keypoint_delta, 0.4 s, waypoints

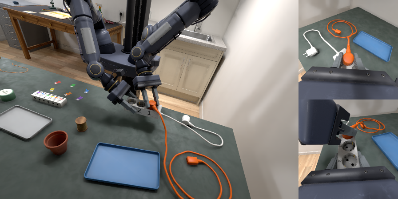R 9 421 482, 82 52 -24, -28 0 -96, 55. L 76 376 457, 34 63 -70, -89 -2 -45, 35. Camera 500, 10 61 79, 99 -16 0

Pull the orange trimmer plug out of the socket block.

R497503499495504490499506509 L502496502532499514472498484
